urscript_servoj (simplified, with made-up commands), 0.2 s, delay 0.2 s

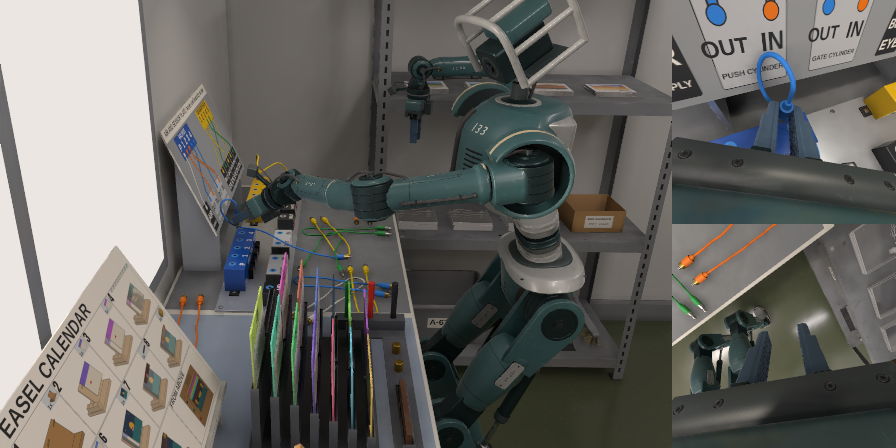R joints 66 127 -61 130 -73 88 26, 198 -475 225, 0 -1 -100, -34 -94 1, 32. L joints 81 3 -99 59 44 -36 -126, 680 -88 118, 71 -38 -59, -49 -87 -3, 14. Torso joints 383. Base. Camera 427 1469 807, 0 -91 -41, -100 -1 2
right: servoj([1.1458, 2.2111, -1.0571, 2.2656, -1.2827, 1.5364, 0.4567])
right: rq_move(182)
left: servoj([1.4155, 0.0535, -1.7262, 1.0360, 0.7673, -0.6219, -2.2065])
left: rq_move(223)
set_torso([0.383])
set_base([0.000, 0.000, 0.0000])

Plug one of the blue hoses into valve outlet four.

left: servoj([1.4081, 0.0034, -1.7256, 0.9808, 0.7895, -0.6221, -2.2222])
left: rq_move(240)
set_base([0.000, 0.000, -0.0001])
